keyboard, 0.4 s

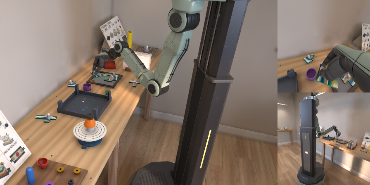R -226 756 1574, -38 90 -22, -49 1 87, 2, tips 20 41 148, 22 71 150, 8 54 77, -13 51 68. Base. Camera 1678, 4 49 87, 100 -8 0

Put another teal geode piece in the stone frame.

> d4 f18 w98 e24 x2
